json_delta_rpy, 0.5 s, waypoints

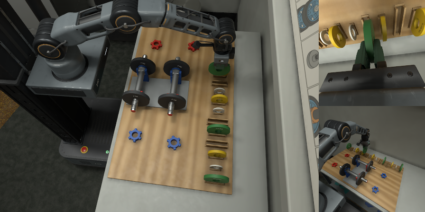R 686 62 142, 5 0 -100, 3 100 0, 12. Base. Camera 575 -585 1006, -12 45 -89, 99 12 -7

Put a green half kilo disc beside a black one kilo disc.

{"arm": {"position": {"x": -109.2, "y": 64.0, "z": 28.8}, "rotation": {"roll": -0.1, "pitch": 1.9, "yaw": 0.0}, "grip": 0.00}}
